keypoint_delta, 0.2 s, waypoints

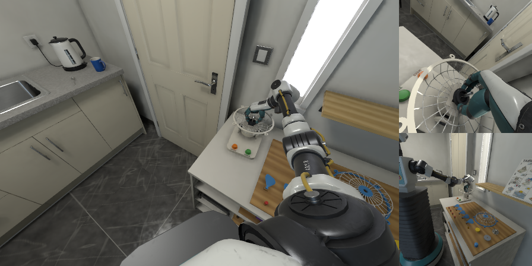R 306 560 602, 0 100 0, -88 -1 47, 34, tips 13 21 124, 23 70 125, 6 70 125, -10 43 56, -22 42 51. Base. Head -26 47. Camera 705, 0 74 67, 100 0 0

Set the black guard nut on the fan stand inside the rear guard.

R499502501491500504516501491t503517497i499492499m500491498r500500500l500500500 B500500500
